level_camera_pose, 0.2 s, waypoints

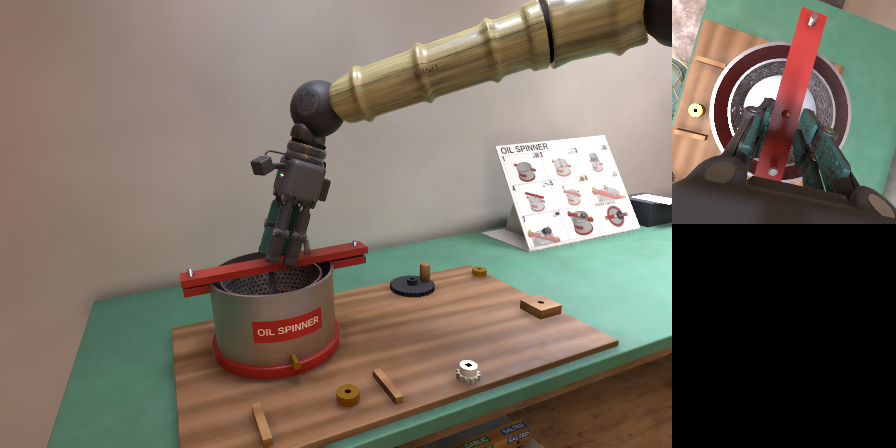R -102 230 670, -32 94 -13, -37 0 93, 36. Camera 410, -1 28 96, 100 5 0
R474558418468594487463500593036

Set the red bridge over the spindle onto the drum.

R474559418468594487463500593024
